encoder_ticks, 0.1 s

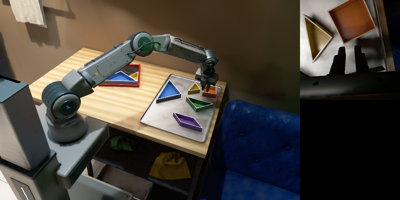R joints 28 65 -31 55 45 56 -52, 640 -461 73, 29 -5 -95, -17 -99 0, 16. Torso joints 507. Base. Camera -472 -555 834, 73 27 -63, 38 -92 4
2367,2783,1697,2670,2559,2684,1452,16,507,0,0,2048

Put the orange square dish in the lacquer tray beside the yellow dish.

2332,2782,1657,2697,2577,2628,1617,16,507,0,0,2048
